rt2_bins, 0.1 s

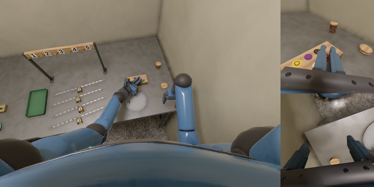R 408 -213 139, 0 0 -100, 0 100 0, 94. L 619 -20 58, 74 -62 -26, -65 -76 -3, 11. Camera 93 -3 884, 45 -2 -89, -5 -100 0

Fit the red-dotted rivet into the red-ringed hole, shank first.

0 128 128 128 128 128 128 0 128 128 126 128 128 128 232
